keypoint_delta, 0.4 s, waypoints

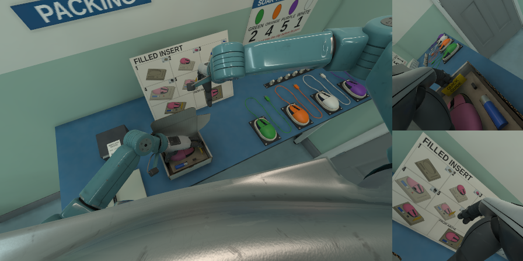R 31 443 394, 0 100 0, -22 0 98, 96, tips 15 -12 123, 21 106 124, 4 106 125. L -46 628 235, 10 99 4, -90 11 -42, 96, tips 17 28 114, 23 -116 118, 5 -115 121. Base. Head -13 62. Camera 685, 0 88 47, 100 0 0

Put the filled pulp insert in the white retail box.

R500500500t500500500i500500500 L492529497513504506512490505t497483507i499533507m500523503 B500500500
